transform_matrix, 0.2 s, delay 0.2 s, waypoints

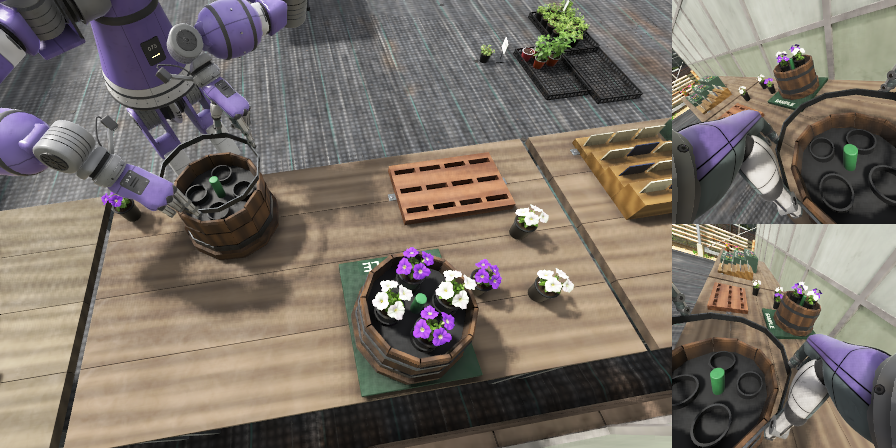R 495 -232 225, -7 21 -97, 95 31 0, 60, tips 11 -4 124, 12 98 126, 6 44 68, -10 41 61. L 427 -28 225, 7 -21 -98, -94 -33 1, 61, tips 9 5 124, 11 -98 125, 6 -44 68, -10 -41 61. Base. Camera 1052 -286 838, -37 35 -86, 72 69 -3
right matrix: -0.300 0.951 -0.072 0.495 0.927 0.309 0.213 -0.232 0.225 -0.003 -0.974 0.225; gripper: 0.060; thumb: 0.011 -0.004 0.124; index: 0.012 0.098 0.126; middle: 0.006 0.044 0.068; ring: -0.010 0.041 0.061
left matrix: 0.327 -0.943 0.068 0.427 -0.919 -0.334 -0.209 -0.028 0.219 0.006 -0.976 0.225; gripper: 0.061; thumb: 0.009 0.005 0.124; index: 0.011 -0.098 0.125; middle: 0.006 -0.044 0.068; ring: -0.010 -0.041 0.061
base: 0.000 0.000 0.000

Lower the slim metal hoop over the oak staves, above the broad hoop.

right matrix: -0.313 0.947 -0.074 0.495 0.921 0.321 0.220 -0.229 0.232 0.001 -0.973 0.199; gripper: 0.044; thumb: 0.015 0.000 0.124; index: 0.015 0.098 0.126; middle: 0.006 0.044 0.069
left matrix: 0.318 -0.945 0.078 0.427 -0.920 -0.327 -0.214 -0.033 0.227 -0.003 -0.974 0.200; gripper: 0.046; thumb: 0.015 0.001 0.126; index: 0.015 -0.093 0.127; middle: 0.006 -0.044 0.069
base: 0.001 0.000 0.000
